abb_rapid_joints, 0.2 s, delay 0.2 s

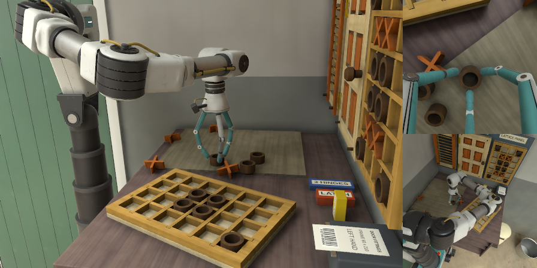R joints 72 39 -83 99 -105 87 129, 482 -100 37, 0 0 -100, -34 94 0, 48, tips 0 -31 199, 26 15 199, -26 15 199. Torso joints 439. Base. Camera 600 -1120 458, -15 93 -32, 99 14 -4
MoveAbsJ [72.3,39.1,-83.2,98.5,-104.6,87.4,129.3], vmax, fine, tool0;
g_MoveTo 48.3;
Set_thumb [0.0,-31.2,199.1];
Set_index [26.2,14.9,199.2];
Set_middle [-26.4,15.0,199.2];
Set_torso [439.5];
Set_base [0.0,0.0,0.0];

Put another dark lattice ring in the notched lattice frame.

g_MoveTo 27.5;
Set_thumb [0.0,-25.6,200.0];
Set_index [21.1,11.7,199.9];
Set_middle [-21.3,11.7,199.9];
Set_base [0.0,-0.2,0.0];
